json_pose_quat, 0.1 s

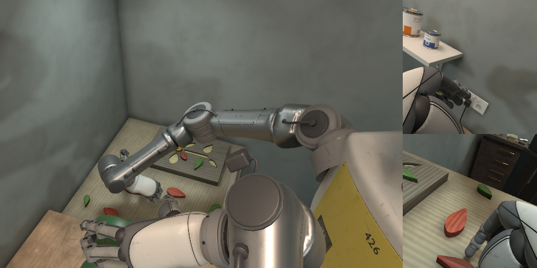R 488 -483 32, -12 -26 -96, -93 37 1, 14, tips 15 28 134, 17 71 136, 7 47 80, -11 44 71. L 512 -24 629, 34 -72 -60, -91 -42 0, 104, tips 9 10 133, 25 -112 135, 6 -113 135, -11 -113 131. Camera 475 233 1039, -15 -71 -69, -99 13 9
{"right": {"position": [0.488, -0.483, 0.032], "rotation": [0.125, 0.555, -0.819, 0.077], "gripper": 0.014, "thumb": [0.015, 0.028, 0.134], "index": [0.017, 0.071, 0.136], "middle": [0.007, 0.047, 0.080], "ring": [-0.011, 0.044, 0.071]}, "left": {"position": [0.512, -0.024, 0.629], "rotation": [0.241, 0.756, -0.479, 0.375], "gripper": 0.104, "thumb": [0.009, 0.010, 0.133], "index": [0.025, -0.112, 0.135], "middle": [0.006, -0.113, 0.135], "ring": [-0.011, -0.113, 0.131]}}

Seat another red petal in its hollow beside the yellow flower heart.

{"right": {"position": [0.486, -0.485, 0.022], "rotation": [0.125, 0.555, -0.819, 0.078], "gripper": 0.009, "thumb": [0.015, 0.032, 0.134], "index": [0.017, 0.066, 0.136]}, "left": {"rotation": [0.241, 0.756, -0.479, 0.376]}}
